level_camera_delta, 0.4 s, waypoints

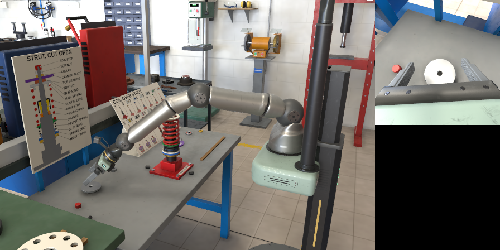R -424 691 1286, -73 68 -4, -6 0 100, 102. Base. Camera 1483, 0 34 94, 100 1 0

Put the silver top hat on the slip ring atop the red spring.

R504545503 B500500500
